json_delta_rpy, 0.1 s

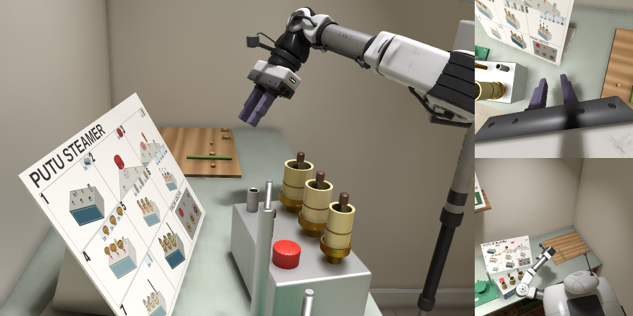R 689 159 219, 43 37 -82, 64 -77 0, 26. Camera 585 1030 473, 13 -92 -37, -99 -16 6

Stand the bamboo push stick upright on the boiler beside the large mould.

{"arm": {"position": {"x": 13.6, "y": -17.7, "z": -7.1}, "rotation": {"roll": -1.9, "pitch": 2.6, "yaw": -1.9}}}
